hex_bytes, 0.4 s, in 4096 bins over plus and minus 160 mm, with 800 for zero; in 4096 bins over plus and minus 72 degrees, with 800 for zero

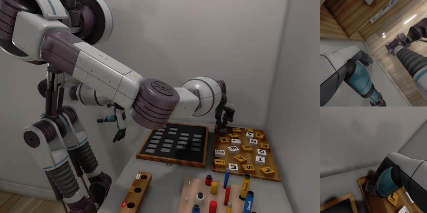R 324 515 1066, -4 99 10, 87 -1 49, 0, tips 21 42 154, 24 71 156, 9 54 81. L -291 606 1173, -73 63 27, -62 -78 12, 119, tips 21 14 152, 30 -130 154, 6 -130 154. Base. Camera 1374, 0 36 93, 100 -1 0

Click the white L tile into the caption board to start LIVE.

81E7C16D88048017D6FFF80080080080080080080180E7F0800800800800800800000800800800800800800800800800800800800
